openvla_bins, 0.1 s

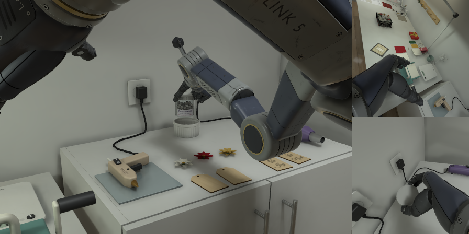R 31 -65 1124, -47 51 72, 76 -19 62, 57, tips 15 10 125, 23 83 126, 6 81 125, -10 43 56, -22 42 51. L -147 -48 358, -13 26 96, 91 -35 22, 96, tips 15 12 123, 21 -106 124, 4 -106 125, -13 -107 122, -28 -104 102. Camera 386, -1 -96 -28

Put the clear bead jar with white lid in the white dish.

135 127 132 128 129 128 112 128 128 128 128 128 128 128 128 128 128 128 128 128 128 128 128 128 128 128 128 128 255 128 128 128 128 128 128 128 128 128 128 128 128 128 128 128
